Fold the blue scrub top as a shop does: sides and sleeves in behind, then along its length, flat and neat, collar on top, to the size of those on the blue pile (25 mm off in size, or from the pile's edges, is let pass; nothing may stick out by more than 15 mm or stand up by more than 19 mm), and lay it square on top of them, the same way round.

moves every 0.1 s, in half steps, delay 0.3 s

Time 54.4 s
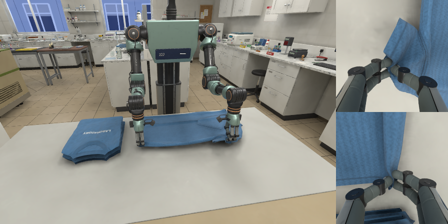C529 R461641426501600493514493401000t500492642i512508645m488508645e449593508 L578631423501600491486509599000t500506642i512492645m488491645e567584506

R496482520494500499500 L492464539494500499500
R498484520494500499500 L492466541494500499500
R498486520494500499500 L493468544494500499500
R498486522494500499500 L492470547494500499500
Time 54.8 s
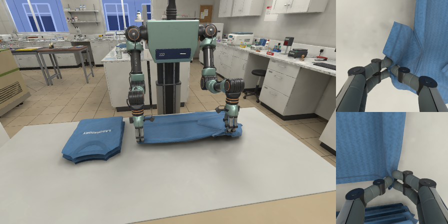C529 R461637428501599488514488402000t500492642i512508645m488508645e448595513 L577623429501599487486513598000t500506642i512492645m488491645e566588512

R495486524492500498500 L492474549494500499500
R495488524492500500500 L492478549494500499500
R495492524494500501500 L494482550494500499500
R497492524494500499500 L494484552494500499500
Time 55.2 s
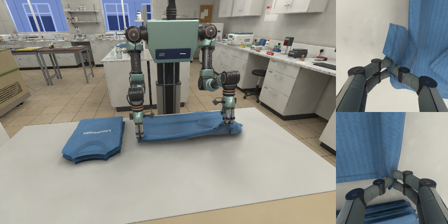C529 R460635432502599484514484402000t500492642i512508645m488508645e447596518 L576616437502598482486518597000t500506642i512492645m488491645e563591520

R497494524494500499500 L492488549496500499500
R497496524494500499500 L491492545496500499500
R498498518 L494494540496500499500
R497498514496500499500 L496496532496500499500
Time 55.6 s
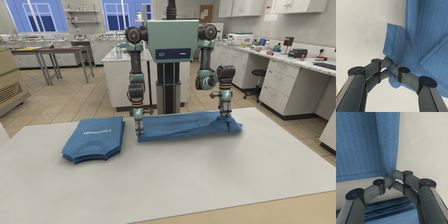C529 R460633436503598479514479403000t500492642i512508645m488508645e446597525 L575613447503597477486523596000t500506642i512492645m488491645e560594529

R498498512 L498498522
R498498510498500500500 L497500516
hold
hold
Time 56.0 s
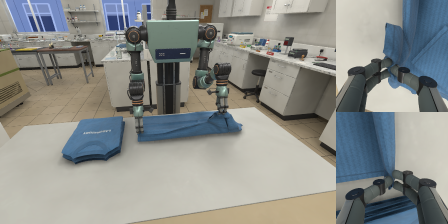C529 R459632440503597476514475404000t500493642i512508645m488508645e445597530 L573611455504597475487526596000t500506642i512492645m488491645e557595537

hold
L502498502
hold
hold
hold
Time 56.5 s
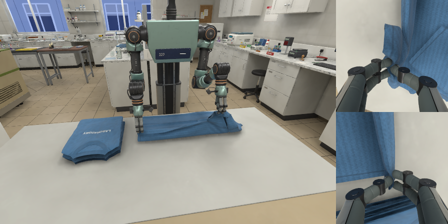C529 R459632441504597475514475404000t500493642i512508645m488508645e445597531 L573612457504597474487526596000t500506642i512492645m488491645e556596538

L500498502498500500500
hold
hold
hold
hold
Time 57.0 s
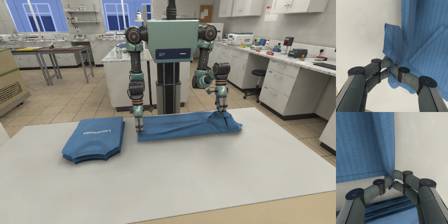C529 R459632441503597475514475404000t500493642i512508645m488508645e445597531 L573612457504597474487526596000t500506642i512492645m488491645e556596539

R499500504 L499498506
R499500506 L498498512
R498498508498500500500 L498500518
R500498512 L497500524498500500500
R499500514498500500500 L496502532
R499500516496500499500 L494504538498500502500
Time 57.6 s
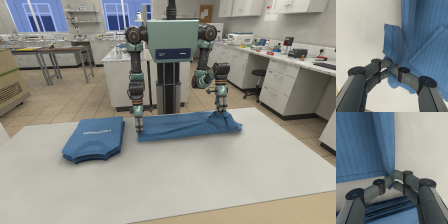C529 R459633441503597475514475404000t500493642i512508645m488508645e445597532 L573612458504596474487527596000t500506642i512492645m488491645e555596540

R496500518 L495508544498500502500
R498502522498500500500 L495510546496500499500
R498504522496500499500 L493512545
R498504520 L495510536498500500500
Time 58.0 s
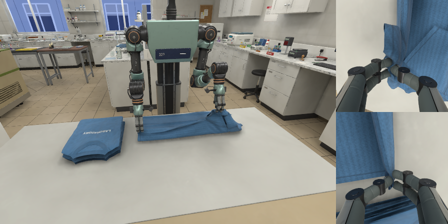C529 R459633444504596473514473405000t500493642i512508645m488508645e444597535 L572612463504596473487528595000t500506642i512492645m488491645e553596546

R498502512 L496506520
R499500504
hold
hold
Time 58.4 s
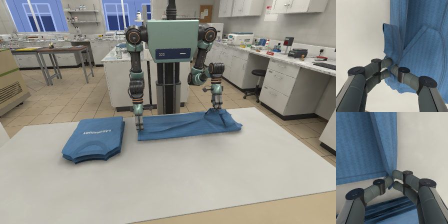C529 R458634447504596471514471405000t500493642i512508645m488508645e443596541 L571614471504596471487529595000t500506642i512492645m488491645e550595557

hold
L501498504
hold
hold
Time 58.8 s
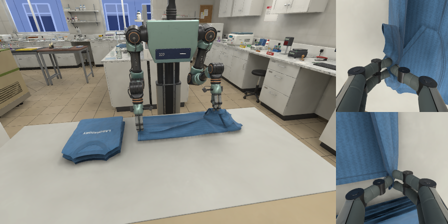C529 R458634448504596471514471405000t500493642i512508645m488508645e443596541 L570615472504596471487529595000t500506642i512492645m488491645e549595557

hold
hold
hold
hold
L500498502
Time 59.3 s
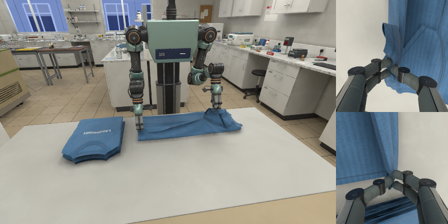C529 R458634448504596471514471405000t500493642i512508645m488508645e443596541 L571615472504596471487529595000t500506642i512492645m488491645e550595558

R502498500 L500498500 B499500500
R503498496 L501498496 B497500500
R502498492 L503498495 B495499500
R502498490 L504498493 B494499500
R502498488 L504498489 B492499500
R505498485 L504498482 B491499500
R506498481 L506498479 B489499500
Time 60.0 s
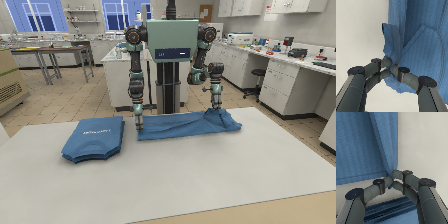C529 R458634448504596471514471405000t500493642i512508645m488508645e443596541 L571615472504596471487529595000t500506642i512492645m488491645e550595558

R507498477 L506498479 B488499500
R507498475 L507498477 B487498499
R510496473 L507498475 B486498499
R508498471 L508498471 B484498500
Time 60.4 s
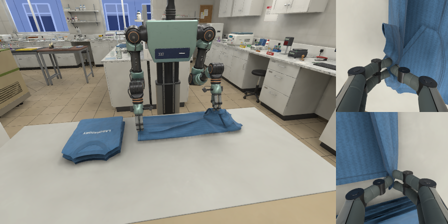C529 R458634448504596471514471405000t500493642i512508645m488508645e444597541 L571615472504596471487529595000t500506642i512492645m488491645e552596557

R508498471 L508498471 B483498500
R510498471 L510498471 B483498500
R510498469 L510498469 B483498500
R509498465 L511498467498500500500 B483498500
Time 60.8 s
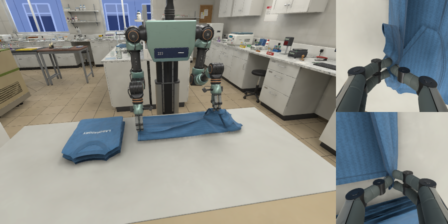C529 R458634447504596472514471405000t500493642i512508645m488508645e444597541 L570615472504596471487529595000t500506642i512492645m488491645e554597558

R509498467 L511498467 B483498499
R508498469 L509498467 B483498499
R508498469 L508498471 B483498500
R510496469 L508498471 B483498500
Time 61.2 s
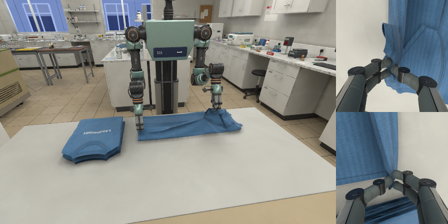C529 R458634448504596471514471405000t500493642i512508645m488508645e445596541 L571615472504596471487530595000t500506642i512492645m488491645e556596558

R509498473 L507496473 B484498500
R509498475 L507498475 B486498500
R507498473 L507498475 B486498500
R507498477 L507498477 B488499500
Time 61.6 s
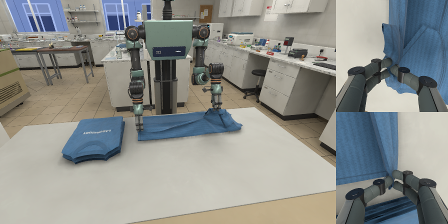C529 R458634448504596471513471405000t500493642i512508645m488508645e445595541 L571615472504595470487530595000t500506642i512492645m488491645e557596559

R506498479 L506498479 B489499500
R505498485 L507498485 B490499500
R505496487 L505498487 B492499499
R502498490 L502498490 B493499499
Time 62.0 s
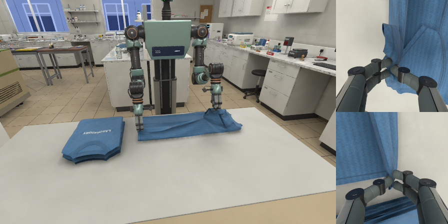C529 R458634447504596471513471405000t500493642i512508645m488508645e445594541 L570615472504595470487530595000t500506642i512492645m488491645e558595560

R502498492 L502498492500498500500 B495499500
hold
R500498500
L500498500
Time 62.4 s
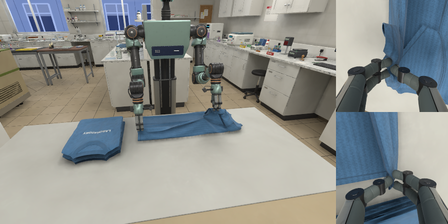C529 R458634448504596471513471405000t500493642i512508645m488508645e444593542 L570615472504595470487530595000t500506642i512492645m488491645e558594560

hold
hold
hold
hold
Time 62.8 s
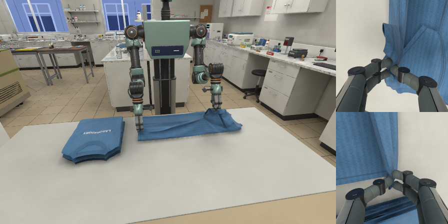C529 R458634448504596471513471405000t500493642i512508645m488508645e444593542 L571615472504595470486530594000t500506642i512492645m488491645e558594560

R499498504 L499500506
R499500506498500500500 L498504512
R498502510 L498508520
R498504512498500500500 L496512528498500500500
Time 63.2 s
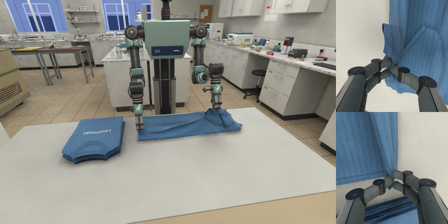C529 R458634448504596471513471405000t500493642i512508645m488508645e444593542 L571615472504595470486530594000t500506642i512492645m488491645e558594560

R497504516496500499500 L495516536
R496506518 L495520538496500499500
R496508518496500499500 L494526538
R497510516 L495530536498500500500
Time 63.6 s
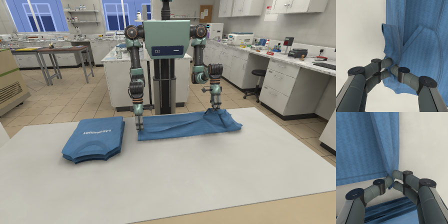C529 R458635449504595470513470405000t500493642i512508645m488508645e444594544 L570617475504595470486530594000t500506642i512492645m488491645e557595564

R497510516496500501500 L495530534498500500500
R497512514 L496532532496500499500
R499512514498500500500 L496534532
R497512514496500499500 L494536529496500499500
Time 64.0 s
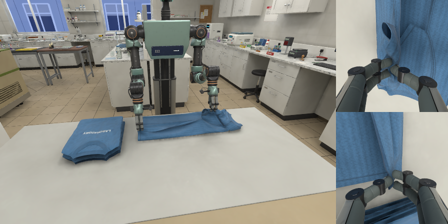C529 R457637452505595468513468406000t500493642i512508645m488508645e443595548 L569622483504595468486532594000t500506642i512492645m488491645e556596574

R497512514 L495536525
R497514514496500499500 L495538524496500499500
R498514510 L498540520
R498514510498500500500 L496540518496500499500
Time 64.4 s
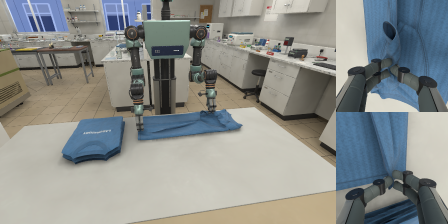C529 R457639455505594466513466407000t500493642i512508645m488508645e443596552 L568629488505594466487534593000t500506642i512492645m488491645e554597584

R498512508498500500500 L497536514
R498510508498500500500 L498530512
R499506506498500500500 L499520506498500500500
R499504504498500500500 L499514504
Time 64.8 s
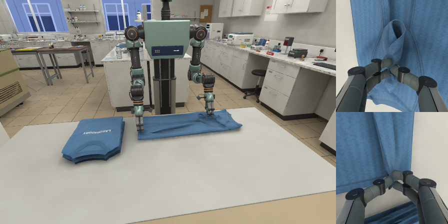C529 R456642456505593464513464408000t500493642i512508645m488508645e442596556 L567638492505593464487536592000t500506642i512492645m488491645e553596591

hold
hold
hold
hold
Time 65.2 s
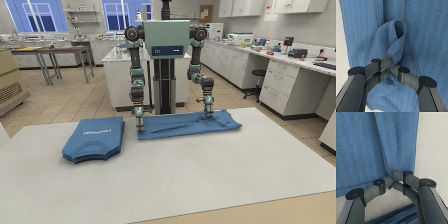C529 R456644457505593463513463408000t500493642i512508645m488508645e442596558 L567643494505593463487537592000t500506642i512492645m488491645e552596593

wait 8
Rt500510495i500491496m500491496 Lt500490495i500509496m500510495
Rt500501500i500499500m500499500 Lt500501500i500500499m500501499
Rt500493503i500506502m500506502 Lt500509503i500494501m500495501
Rt500491503i500507502m500508502 Lt500511504i500493502m500494502
Rt500491503i500508502m500508502 Lt500511504i500492503m500493502
Rm500505501 Lt500507502i500494502m500494501
Rt500496500i500505500m500504500 L500496502t500504500i500496500
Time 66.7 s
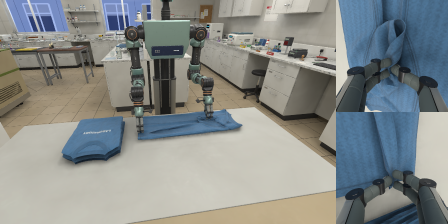C529 R456644457505593463513463408000t500492643i512508645m488508645e442596558 L567643494505593463487537592000t500507642i512491645m488491645e552596594

Ri500503500
hold
Rt500497500i500503500m500503500 Lt500502500i500497500m500497500
Rt500497500i500503500m500504500 Lt500503500i500496500m500496500
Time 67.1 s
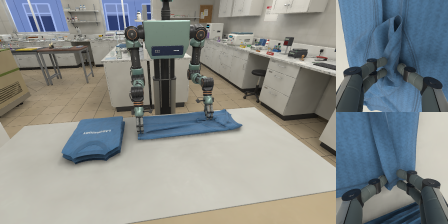C529 R456644457505593463513463408017t500482646i512517647m488517647e442596558 L567643494505593463487537592019t500519646i512483647m488483647e552596594

R500496502t500497500i500503500 L500496502t500503500
hold
Rt500497500i500503500m500503500 Lt500503500i500497500m500497500
Rt500496500i500504500m500503500 Lt500504500i500497500m500497500
Rt500497500m500503500 Lt500503500i500497500m500497500
